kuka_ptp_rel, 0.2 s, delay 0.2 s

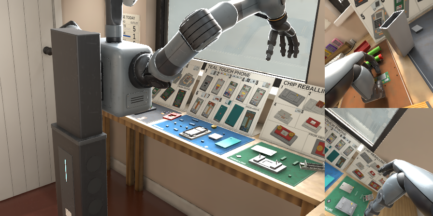R joints 51 132 -31 118 121 -62 18, 466 -421 437, 1 0 -100, 100 0 1, 96, tips 17 -13 122, 29 106 123, 6 107 125, -18 107 121. L joints 63 99 -119 86 64 3 52, 468 649 3, 1 0 -100, -97 -24 -1, 9, tips 17 -28 108, 26 -64 109, 6 -44 75, -13 -40 67. Torso joints 643. Base. Camera -720 -1128 667, 63 70 -32, 75 -66 3

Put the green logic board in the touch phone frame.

L: PTP_REL {A1 -0.46, A2 -0.12, A3 0.49, A4 -0.10, A5 0.19, A6 -0.05, A7 -0.20}
L: GRIP(9.2)
